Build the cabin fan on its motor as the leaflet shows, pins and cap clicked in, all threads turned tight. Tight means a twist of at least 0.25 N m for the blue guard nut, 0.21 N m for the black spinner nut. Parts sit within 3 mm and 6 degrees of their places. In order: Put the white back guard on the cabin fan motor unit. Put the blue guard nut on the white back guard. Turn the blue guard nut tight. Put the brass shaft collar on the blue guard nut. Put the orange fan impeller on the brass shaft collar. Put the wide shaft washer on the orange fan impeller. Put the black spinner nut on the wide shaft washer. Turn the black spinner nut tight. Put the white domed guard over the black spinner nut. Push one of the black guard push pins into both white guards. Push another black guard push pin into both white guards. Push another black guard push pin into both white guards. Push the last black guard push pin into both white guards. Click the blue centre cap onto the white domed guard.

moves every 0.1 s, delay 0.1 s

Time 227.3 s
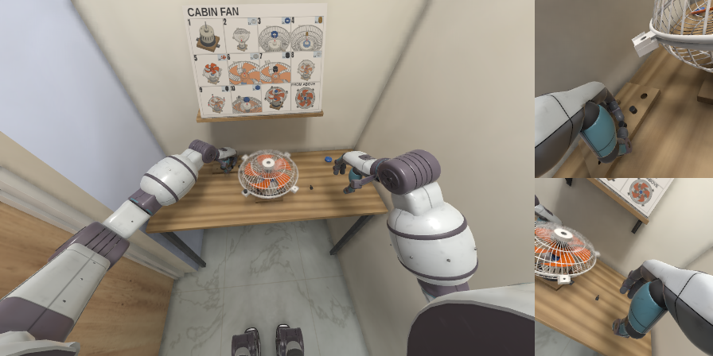C552 R568625347500599512490488599058t522519653i534597655m509597655e614641233 L451679409502600504457504410004t524459633i527425635m509446592e387617283 E495551

Lt500502500i500501500
Lt501497498i501504498m500500499
Lt501492496i501508496m500500496
L500500500t502488494i502511494
L500497500t501489495m500500496
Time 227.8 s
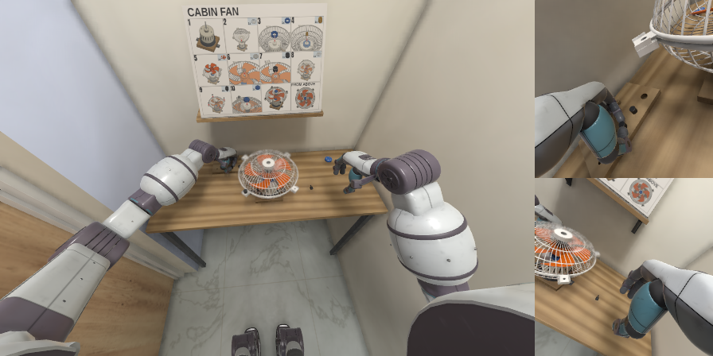C552 R568625347500599512490488599058t522519653i534597655m509597655e614641233 L451679409502600504457504410001t524458632i527428635m509446589e387617283 E495551

L500493500t501488496i502511495m500500496
L500491500m500500496
L500491500m500500496
L500490500t502489495i502512494m500500496
L500489500
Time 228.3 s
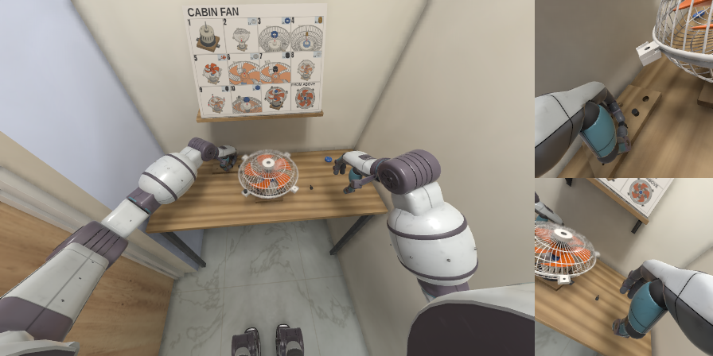C552 R568625347500599512490488599058t522519653i534597655m509597655e614641233 L451675410502600504457504410000t524457633i527428635m509446583e386616283 E495551

L500492500m500500496
hold
hold
Lm500499499
L501499499
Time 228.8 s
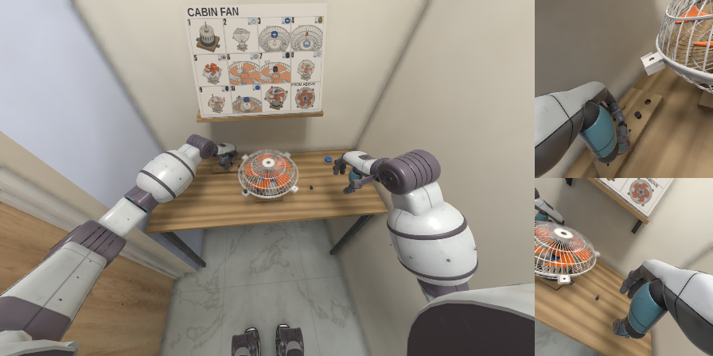C552 R568625347500599512490488599058t522519653i534597655m509597655e614641233 L451673409502600504457504410000t524457633i527428635m509445579e386615283 E495551

L502492492500501500500
L503483485501501500500
L505472477502501499500
L507465471501502499500
L509460469e479490489
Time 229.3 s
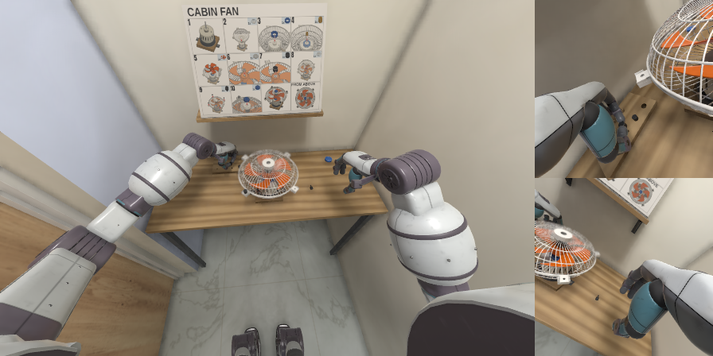C552 R568624347500599513490488599058t522519653i534597655m509597655e614641233 L454659399503600506455507411000t524457633i527428635m509445579e379615278 E495551

L512458469500502500500
L515457471500503500500
L519458472499503500500
L524460473498504500500
L530463473497504500500
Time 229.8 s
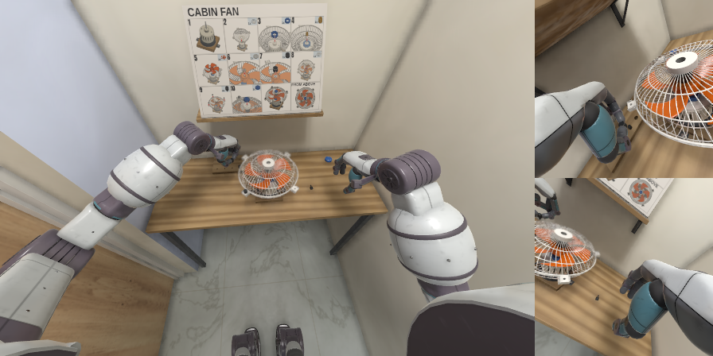C552 R568625347500599512490488599058t522519653i534597655m509597655e614641233 L462639385503600507451507413000t524457633i527428635m509445579e372610276 E495551

L535468474498504500500
L539473474498504500500
L543481473498504500500
L546487474499504500500
L548493474499504500500
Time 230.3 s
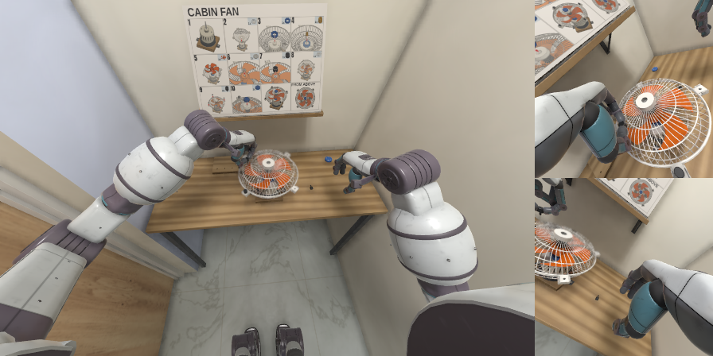C552 R568625347500599512490488599058t522519653i534597655m509597655e614641233 L484626370503600504445505417000t524457633i527428635m509445579e380611283 E495551

L548497475499504500500e526507516
L548501475499504500500e527509515
L548505476499503500500e530511512
L548510477500504500500
L547514480500504500500
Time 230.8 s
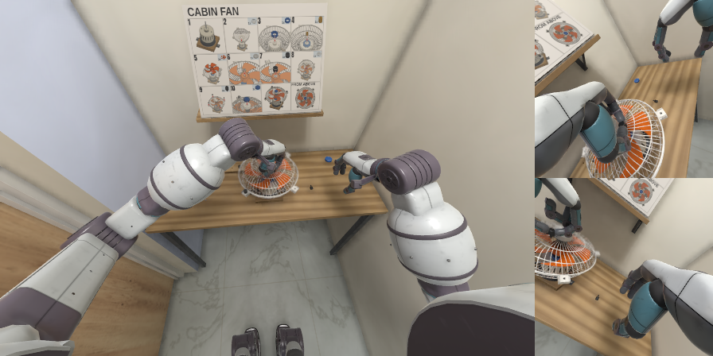C552 R568624347500599513490488599058t522519653i534597655m509597655e614641233 L510627357503600504440505420000t524457633i527428635m509445579e395616290 E495551

L541524484500504500500
L534527489500504500500
L522525494500503499500
L511520497
L503512498
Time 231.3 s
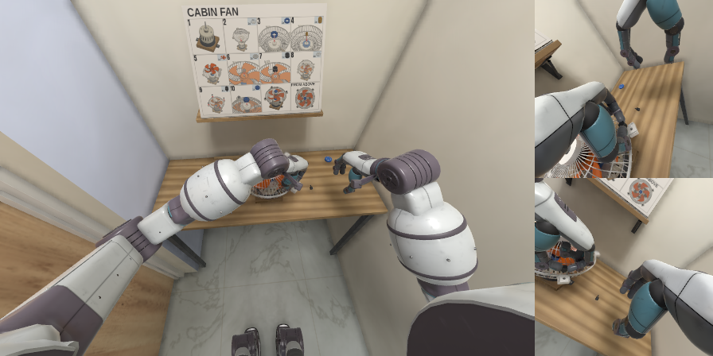C552 R568625347500599512490488599058t522519653i534597655m509597655e614641233 L526640351503600503435504424000t524457633i527428635m509445579e406624289 E495551

hold
hold
hold
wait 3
L501503502
L503506503500499501500
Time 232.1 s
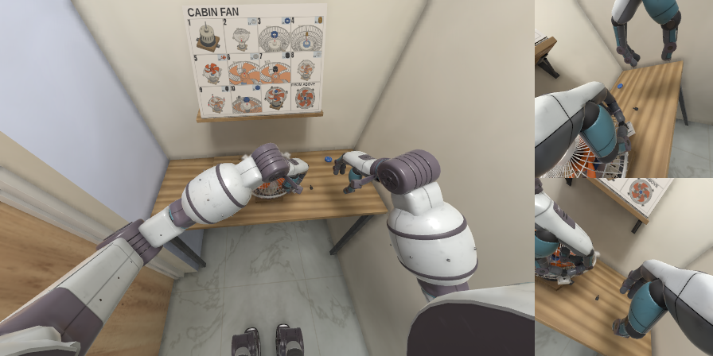C552 R568625347500599512490488599058t522519653i534597655m509597655e614641233 L526641351503600503435505424000t524457633i527428635m509445579e406624288 E495551

L502507501
L501506500
L500506500
L500506499
hold
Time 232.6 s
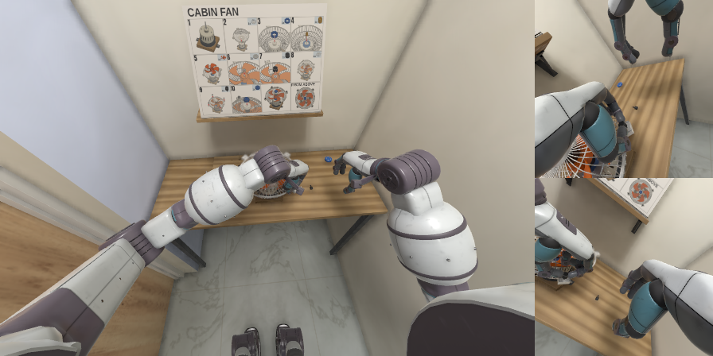C552 R568625347500599513490488599058t522519653i534597655m509597655e614641233 L526644352503600503436504423000t524457632i527428635m509445579e407625288 E495551

L500504500
hold
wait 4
L500501500t501495498i501506497
L500500500t500500499i500501500
Lt500501500i500499500
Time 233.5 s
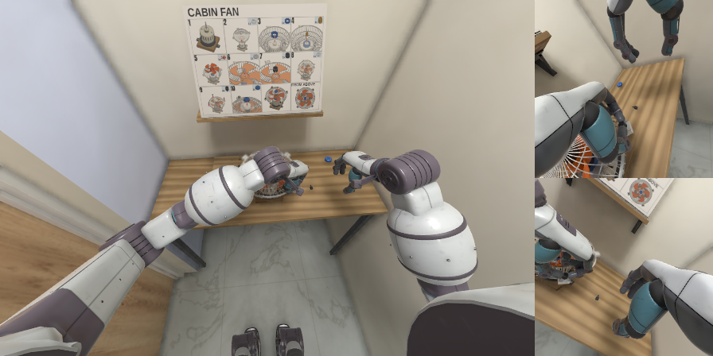C552 R568625347500599512490488599058t522519653i534597655m509597655e614641233 L526644352503600503436504423001t524458632i527428635m509445579e407625288 E495551

L499499500
L498492499t500501500i500499500
L497485497i500499500
L494489493501501500500t500503500i499497500
L491499491t500502500i499496499m500501505
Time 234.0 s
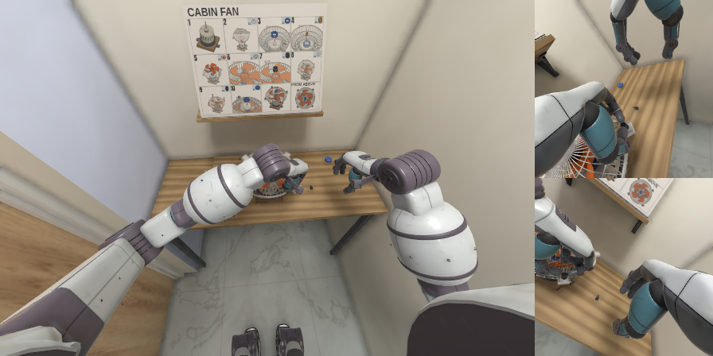C552 R568624347500599513490487599058t522519653i534597655m509597655e614641233 L525640351503600504436504424004t523460632i527426636m509445579e405624288 E495551

L493507493i500497500m500500507
L497510498t501500501i500498500m500500507e494501496
L499513500m500500507
L499516501m500501506
L499515500i499498503
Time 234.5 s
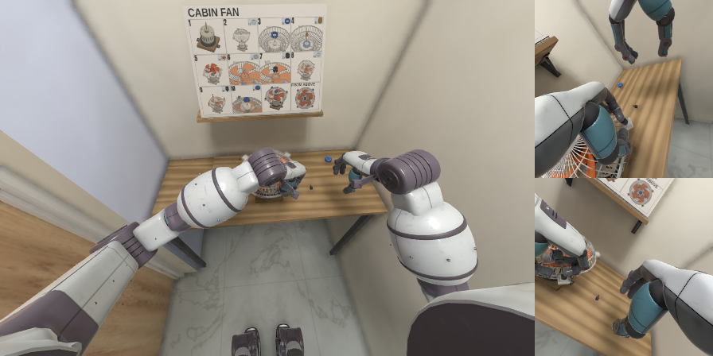C552 R568625347500599512490488599058t522519653i534597655m509597655e614641234 L523643349503600505435506424006t524461633i527424632m509446590e403625286 E495551

L499509500
L499502500i499497505
L499495500i499496505
L499490500i499496505
L500488501i499497503
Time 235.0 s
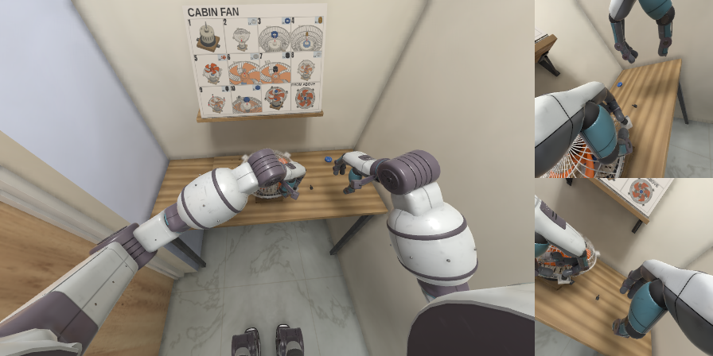C552 R568625347500599512490488599058t522519653i534597655m509597655e614641233 L523641348503600504435505424007t524461633i526421637m509446591e403624286 E495551

L500491500i500501499
Lm500500501
Li501502498
Li500501499
Lm500500501
hold
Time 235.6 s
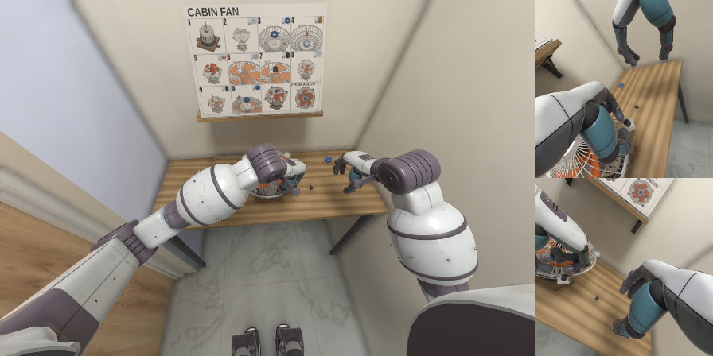C552 R568624347500599513490488599058t522519653i534597655m509597655e614641233 L523639348503600504435505424007t524461633i526422636m509446592e403623287 E495551

hold
L494493503501500500500t500503500i500497500
L485485507502500499500
L475480512503500499500
L467480517503500499500
L462481522504500498500
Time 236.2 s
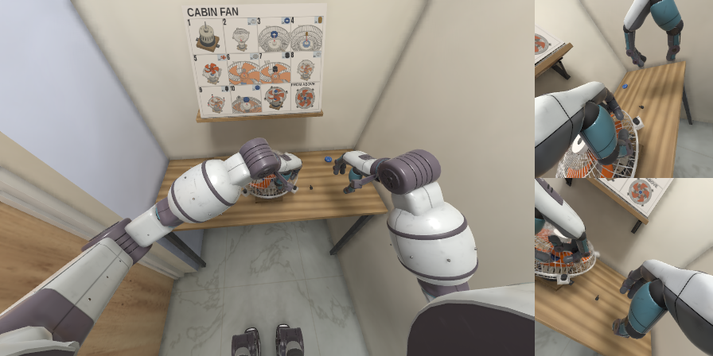C552 R568624347500599513490488599058t522519653i534597655m509597655e614641233 L513631354504600508435509424011t524464633i526419636m509446593e395619287 E495551

L459486525504500498500
L458491527504500499500e467483491
L458495529504500499500
L458501530504500499500
L458505530504500499500
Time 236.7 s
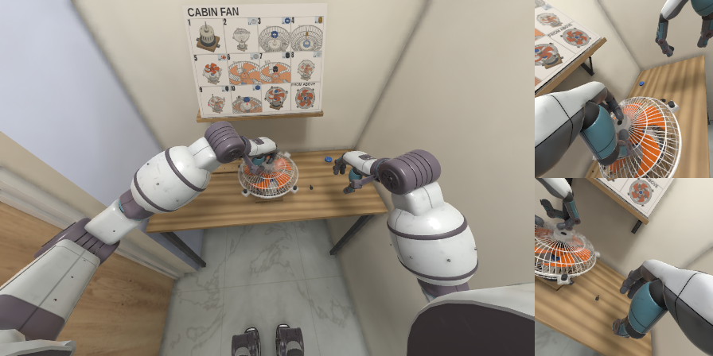C552 R568625347500599513490487599058t522519653i534597655m509597655e614641233 L491626369506599516435516425011t524464633i526419636m509446593e379611282 E495551

L458509530504500499500
L459512529504500499500
L461516529503500499500
L463519529504500499500
L466524530504500500500
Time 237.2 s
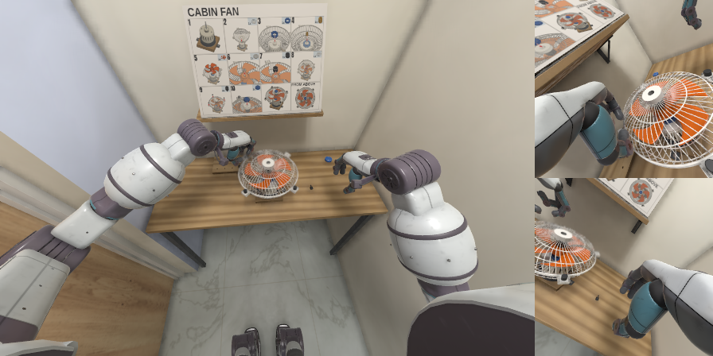C552 R568624347500599513490487599058t522519653i534597655m509597655e614641233 L469633386508597522435522427011t524464633i526419636m509446593e369607275 E495551

L470529530503501501500
L477533530502501502500
L485537530501501503500
L494540530501501504500
L502541529500502505500
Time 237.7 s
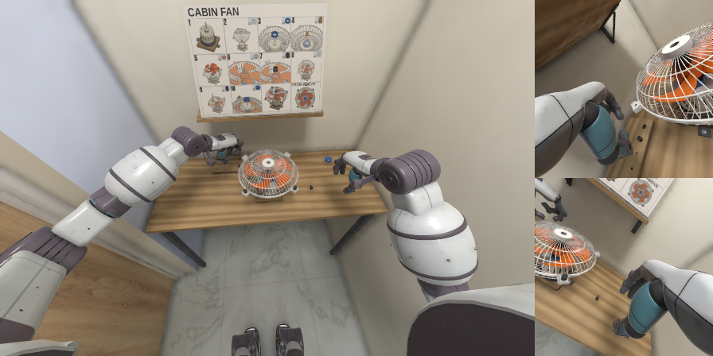C552 R568624347500599512490488599058t522519653i534597655m509597655e614641233 L458650400505597524433522429011t524464633i526419636m509446593e373608278 E495551

L507541524499502506500
L510537519499502506500
L508531510
L504522503
L501511500
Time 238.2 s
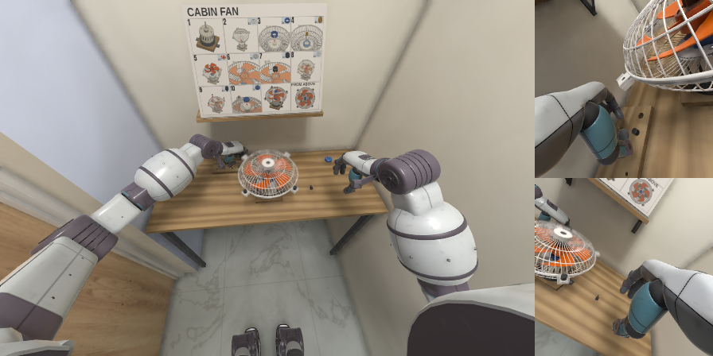C552 R568625347500599512490488599058t522519653i534597655m509597655e614641233 L461670410498597523429515431011t524464633i526419636m509446593e383612285 E495551

hold
hold
hold
hold
hold
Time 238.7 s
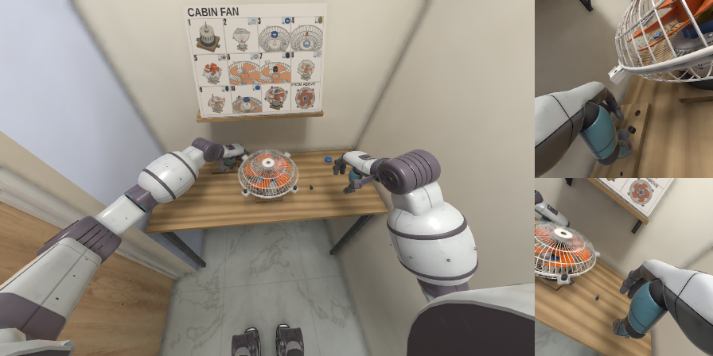C552 R568625347500599512490488599058t522519653i534597655m509597655e614641233 L461671410498597523430515431011t524464633i526419636m509446593e384613285 E495551

hold
L501507501499499500500
L502514502e505502502
L502517501500499500500e504503501
L500514501
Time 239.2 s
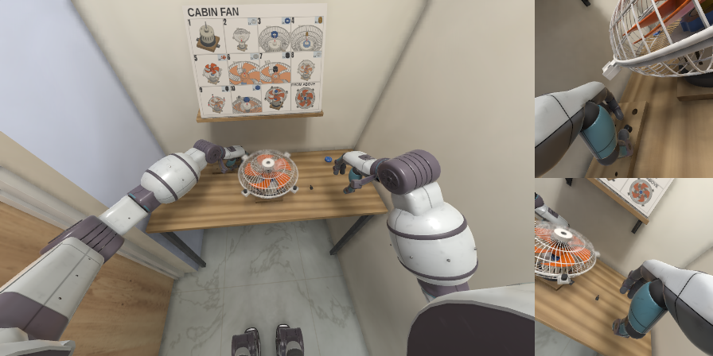C552 R568625347500599512490488599058t522519653i534597655m509597655e614641233 L461676411498597522431515429011t524464633i526419636m509446593e385613285 E495551

L500511499
L500507500
hold
L500503500i500500499
hold
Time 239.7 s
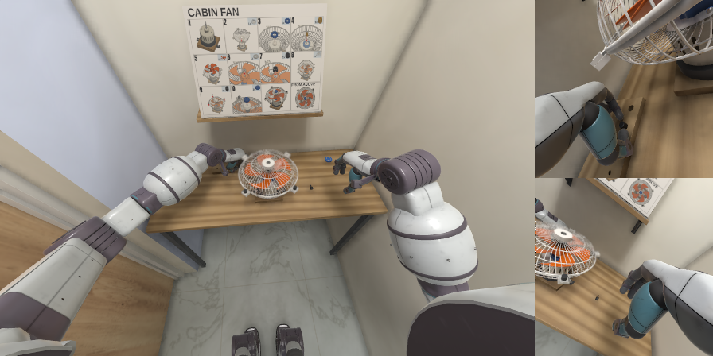C552 R568625347500599513490488599058t522519653i534597655m509597655e614641233 L461679411498597523431515430011t524464633i526419635m509446593e386614285 E495551

hold
Lt500501501
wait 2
L502501502500501499500
L503500504
R500500501
L501500501t501501501
L500500500
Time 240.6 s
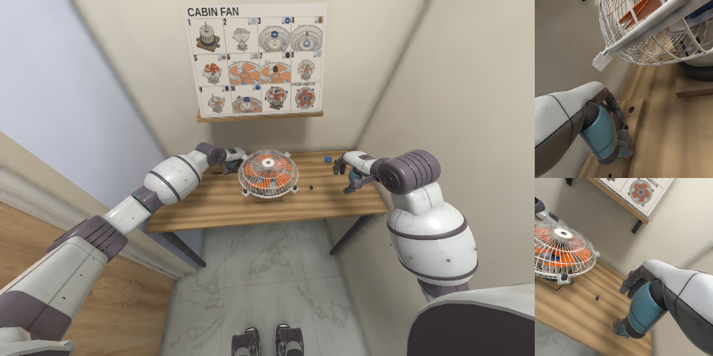C552 R568625347500599512490488599058t522519653i534597655m509597655e614641233 L462678412499598522430515430011t524464633i526419635m509446593e387614286 E495551

hold
Lt500499500i500501500
L500501500501501500500t500495500i500504500
hold
L500501501i501504500
Lt500503500i501504500
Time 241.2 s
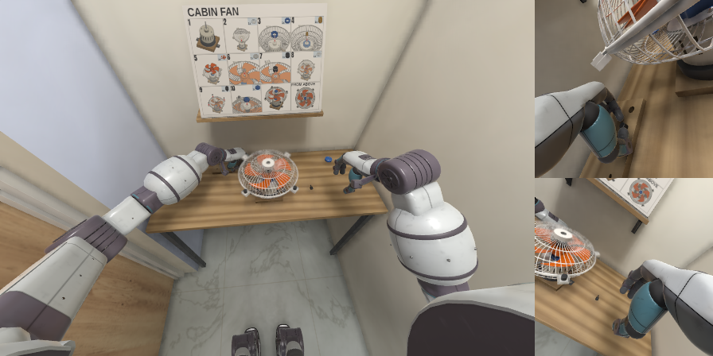C552 R568624347500599513490488599058t522519653i534597655m509597655e614641233 L462678412499597523429516431006t524461633i527423635m509446593e387614286 E495551

Li501504500
Li500504501
Li500504500
Li500505500
Li501505500
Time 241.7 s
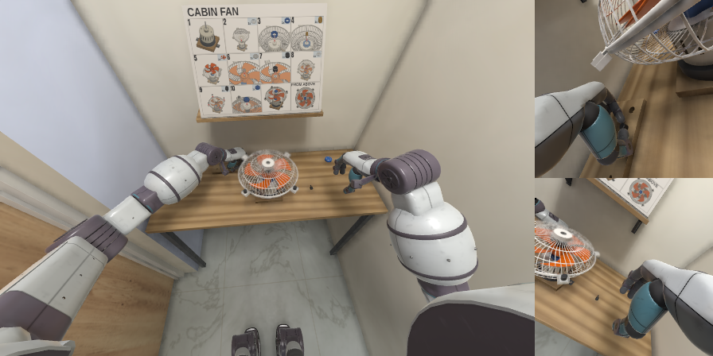C552 R568625347500599512490488599058t522519653i534597655m509597655e614641233 L462678412499597523429516431005t524463633i527430635m509446593e387614286 E495551

L500500500i501505500
L500497500t500497500i500501499
L500494500t501492497i501504496m500500497
L500492500t501487495i501508494m500501496
L500491499t501487495i502510494
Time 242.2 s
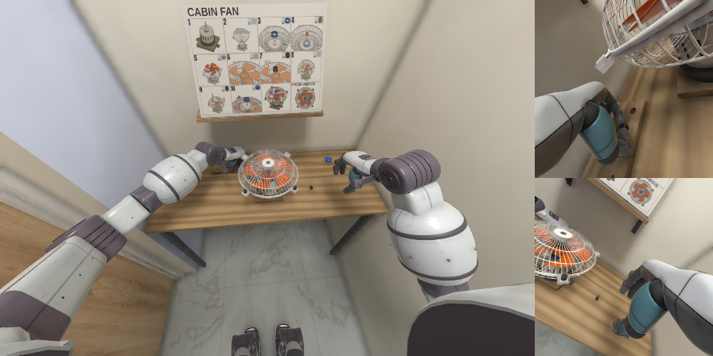C552 R568624347500599512490488599058t522519653i534597655m509597655e614641233 L462676412499597523429516431002t524462633i528432634m509446590e386613286 E495551

L500489499t501487495i502511495m500500496
L500488500m500500496
Lm500500496
L500498500m500500496
hold
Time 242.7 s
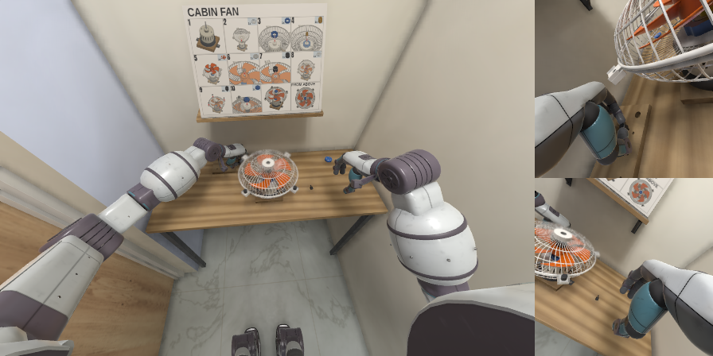C552 R568625347500599512490488599058t522519653i534597655m509597655e614641233 L462672412499597523429516431001t524461633i528432635m509447584e385612286 E495551

Lm500500496
L499499500
L495492497500499499500m500499497
L491482493500498499500
L489472486501496500500
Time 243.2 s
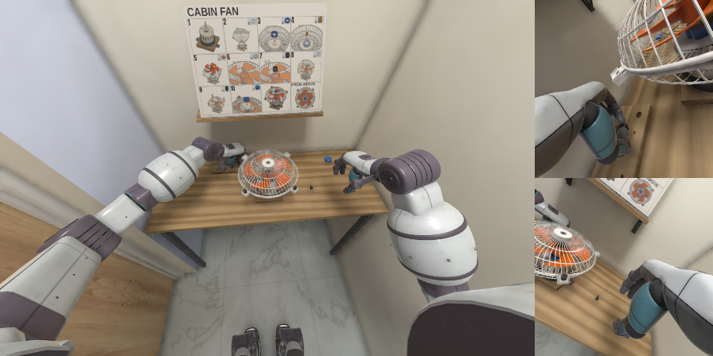C552 R568625347500599512490488599058t522519653i534597655m509597655e614641233 L460668410499597523431516430002t524461633i528432635m509446580e382611284 E495551

L490465480501495500500m500498499
L494460477501495499500
L500457477501496499500
L511458479501497500500
L522461484
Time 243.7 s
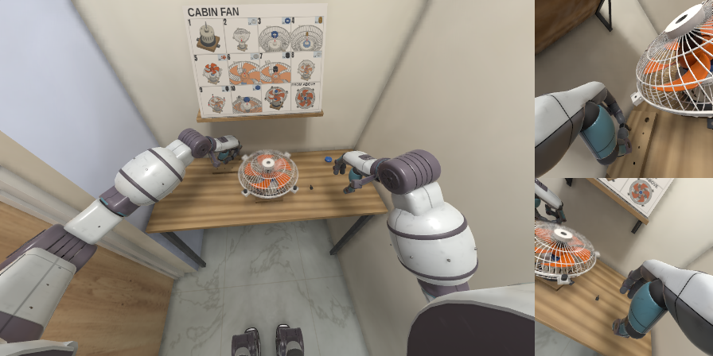C552 R568624347500599513490487599058t522519653i534597655m509597655e614641233 L459646399498596526437519425003t524461633i528432635m509444579e373609277 E495551

L532473492498500501500
L536485499497501501500
L528498502
L516506503498501501500
hold
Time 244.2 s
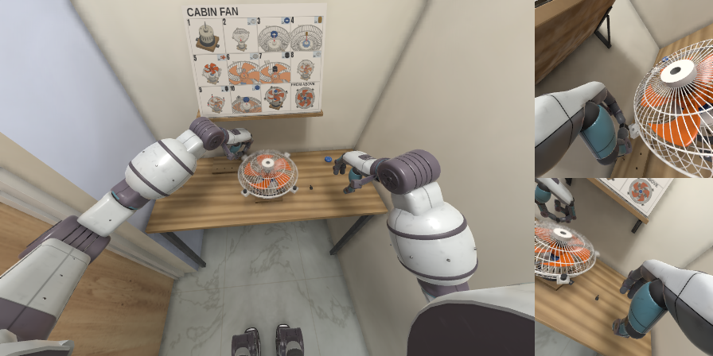C552 R568625347500599512490488599058t522519653i534597655m509597655e614641233 L473641397497597523436515425003t524461633i528432635m509444579e380610284 E495551

L501500500
hold
hold
hold
hold
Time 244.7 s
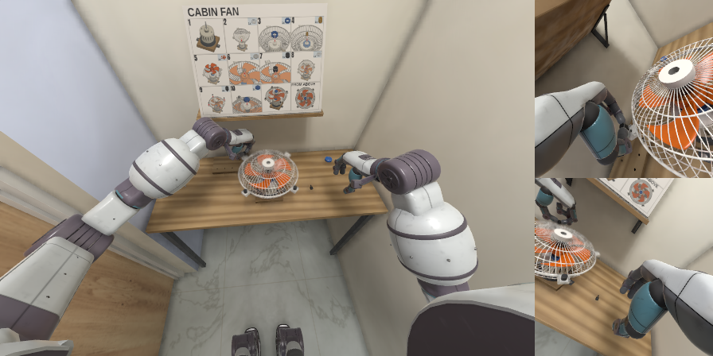C552 R568625347500599512490488599058t522519653i534597655m509597655e614641233 L473640397497597523436515425003t524461633i528432635m509444579e380610285 E495551

Lt503487494i502510495
hold
hold
L499504500500499500500
L499507500e499500499
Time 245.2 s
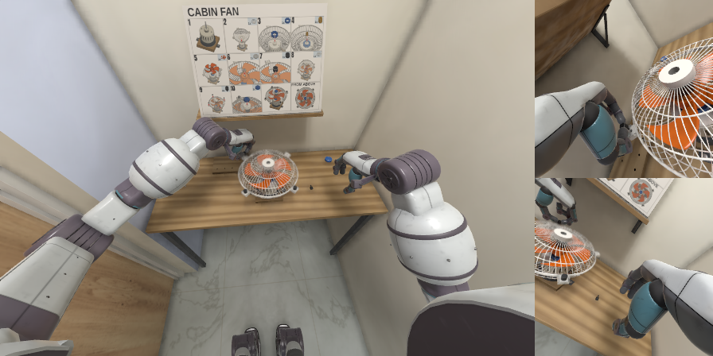C552 R568624347500599513490488599058t522519653i534597655m509597655e614641233 L473641397497597523436515425003t525461633i528432635m509444579e380610284 E495551

L500508500
L500506500
L500507499
L500508500
L500507500
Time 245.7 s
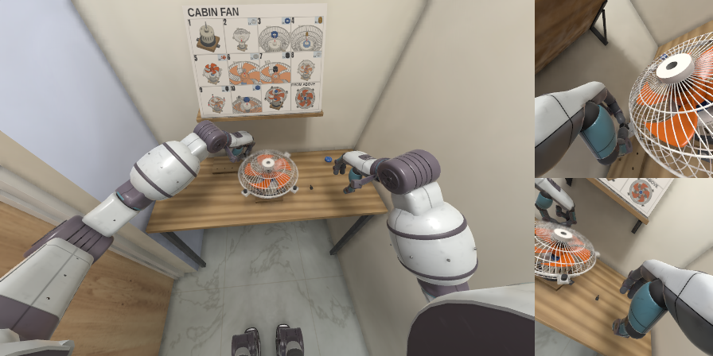C552 R568625347500599512490488599058t522519653i534597655m509597655e614641234 L473644398497597523436516424003t525461632i528432635m509444579e380610284 E495551

hold
hold
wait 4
L500503500t501493498i501505498
L500501500t499500500i500501500
Lt500501500i500499500
